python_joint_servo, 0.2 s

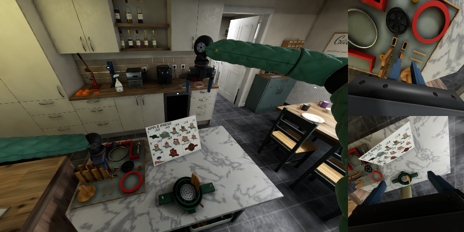R joints 107 46 -92 104 -76 97 -122, 760 -206 570, 0 0 -100, 0 -100 0, 110. L joints 95 64 -123 118 78 -64 -19, 629 363 160, 0 0 -100, -97 -25 1, 26. Torso joints 906. Base. Camera 154 -8 823, 82 -9 -56, -10 -99 0
right.servo_j([1.876, 0.806, -1.612, 1.807, -1.329, 1.692, -2.129])
right.gripper.move(0.110)
left.servo_j([1.656, 1.109, -2.138, 2.052, 1.363, -1.114, -0.335])
left.gripper.move(0.026)
torso.move(0.906)
base.move(0.000, 0.000, 0.000)

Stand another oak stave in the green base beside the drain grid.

right.servo_j([1.877, 0.805, -1.612, 1.805, -1.328, 1.693, -2.131])
left.servo_j([1.653, 1.139, -2.139, 2.020, 1.368, -1.115, -0.517])
